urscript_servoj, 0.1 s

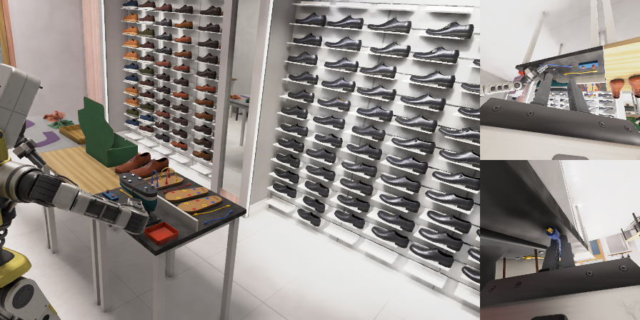R joints 49 48 -74 88 82 -31 -25, 522 -147 16, 42 57 -71, -80 59 0, 5. L joints 63 77 -51 126 101 -67 -13, 397 205 265, 31 -53 -79, 87 50 0, 29. Torso joints 433. Base. Camera -721 -1109 944, 89 29 -36, 34 -94 10
servoj([0.8529, 0.8367, -1.2923, 1.5442, 1.4258, -0.5428, -0.4393]) # right
rq_move(244) # right
servoj([1.1029, 1.3425, -0.8931, 2.1994, 1.7664, -1.1623, -0.2356]) # left
rq_move(188) # left
set_torso([0.433])
set_base([0.000, 0.000, 0.0000])

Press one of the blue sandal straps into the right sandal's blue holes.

rq_move(255) # right
